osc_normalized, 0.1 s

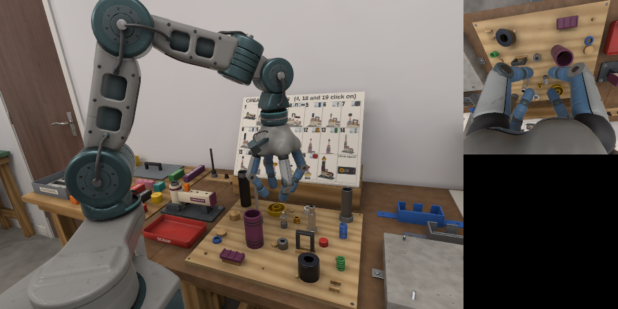R 419 -220 156, 0 0 -100, 85 53 1, 46, tips 0 -32 158, 32 0 158, 0 32 157, -33 0 157. Base. Camera -156 -351 446, 88 37 -31, 35 -93 -11

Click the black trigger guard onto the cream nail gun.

[-0.037, -0.101, -0.053, 0.013, 0.002, 0.048, 0.43, 0.000, 0.000, 0.000, 0.000, 0.000, 0.000, 0.000, 0.000, 0.000, 0.000, 0.000, 0.000, 0.000, 0.000, 0.000]
